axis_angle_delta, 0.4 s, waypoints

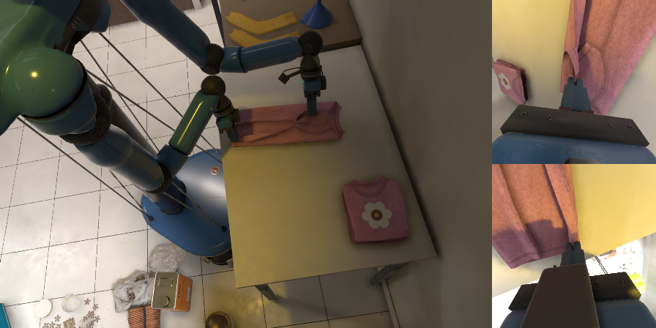R 291 15 39, 13 -23 -96, 5 -97 24, 3. L 559 78 86, 2 -46 -89, -5 89 -46, 3. Base. Camera 512 -594 1108, -15 42 -89, 99 4 -14

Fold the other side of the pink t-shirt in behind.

right position: 0.0 0.8 -0.8; rotation: -1.00 -0.05 0.01 2.4; gripper: 0.0
left position: -0.1 2.5 -2.5; rotation: -0.99 -0.11 -0.01 4.5; gripper: 0.0
base: 0.0 0.0 -0.1
